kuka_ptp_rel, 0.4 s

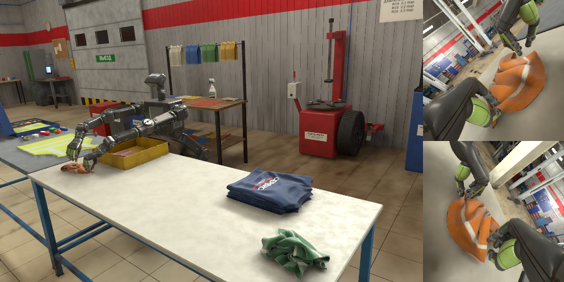R joints 89 14 -92 37 88 -43 -14, 749 -129 59, 21 -13 -97, 81 58 10, 11, tips 12 35 122, 25 62 129, 2 59 127, -13 62 122, -28 62 110. L joints 81 -5 -61 7 88 -38 -38, 763 42 22, 22 -14 -97, -81 53 -26, 2, tips 15 -33 124, 21 -49 125, 9 -51 127, -12 -47 122, -27 -49 109. Torso joints 306. Base. Camera 1745 1848 729, -75 -60 -29, -61 79 -6

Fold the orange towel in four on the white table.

R: PTP_REL {A1 -1.77, A2 3.10, A3 4.17, A4 1.93, A5 4.53, A6 -0.12, A7 -5.39}
R: GRIP(45.7)
R: SET_thumb({thumb_x 0.9, thumb_y -3.5, thumb_z -0.2})
R: SET_index({index_x -1.8, index_y 4.9, index_z -2.2})
R: SET_middle({middle_x 1.2, middle_y 7.0, middle_z -2.4})
R: SET_ring({ring_x -0.3, ring_y 8.2, ring_z -1.1})
R: SET_little({little_x 1.0, little_y 6.7, little_z -0.9})
L: GRIP(0.0)
